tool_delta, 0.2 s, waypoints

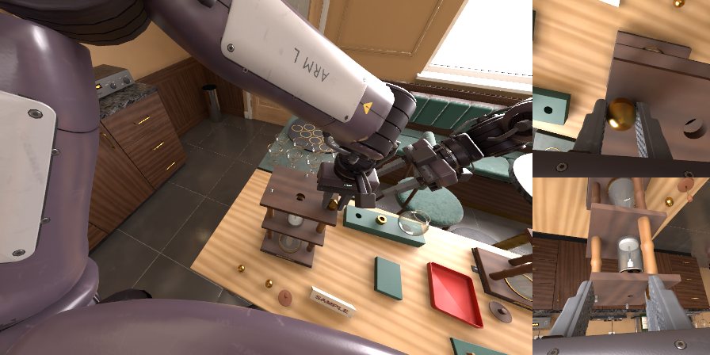R 302 358 292, -71 70 1, -2 0 -100, 52. L 168 386 245, 0 100 0, -98 0 19, 27. Base. Head 11 49. Camera 744, 0 76 65, 100 0 0

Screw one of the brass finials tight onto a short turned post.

R500500500 L500500500500500500511 B500500500
